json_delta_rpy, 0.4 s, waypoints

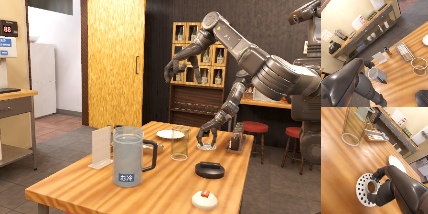R 457 -25 21, 0 0 -100, 95 32 0, 38, tips 15 20 124, 24 73 125, 6 73 125, -10 40 62, -21 39 56. L 460 380 388, -1 0 -100, -99 -11 0, 96, tips 15 12 123, 23 -106 124, 6 -106 125, -10 -40 66, -21 -39 60. Base. Camera 113 1323 483, 41 -89 -20, -90 -43 4

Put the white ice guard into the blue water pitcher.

{"right": {"position": {"x": 2.3, "y": -3.0, "z": 21.5}, "rotation": {"roll": 0.1, "pitch": 0.1, "yaw": 0.1}, "grip": 0.25, "thumb": {"thumb_x": 1.7, "thumb_y": 19.5, "thumb_z": -4.1}, "index": {"index_x": -1.8, "index_y": -11.4, "index_z": -2.0}, "middle": {"middle_x": 0.0, "middle_y": -9.9, "middle_z": -2.9}, "ring": {"ring_x": 0.0, "ring_y": 0.0, "ring_z": -3.5}, "little": {"little_x": 0.1, "little_y": 0.1, "little_z": -2.4}}, "left": {"position": {"x": -0.1, "y": 0.1, "z": 0.0}, "thumb": {"thumb_x": 0.0, "thumb_y": -0.3, "thumb_z": 0.1}, "index": {"index_x": -0.6, "index_y": -0.1, "index_z": 0.0}, "middle": {"middle_x": -0.4, "middle_y": 0.0, "middle_z": 0.0}, "ring": {"ring_x": -0.1, "ring_y": -0.2, "ring_z": -0.1}, "little": {"little_x": -0.4, "little_y": -0.2, "little_z": 0.6}}}
